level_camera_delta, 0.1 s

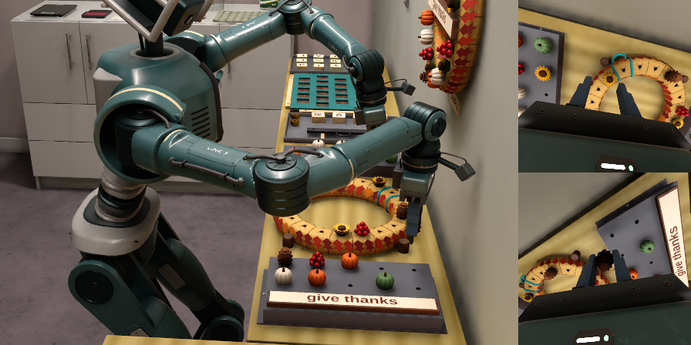R 293 651 1151, 1 100 0, -36 0 -93, 28. L 284 645 1490, 22 98 -2, -9 0 -100, 46. Base. Camera 769, 0 43 90, 100 0 0

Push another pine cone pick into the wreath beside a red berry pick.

R488486548500503501472 L500493529500503498500 B500500500
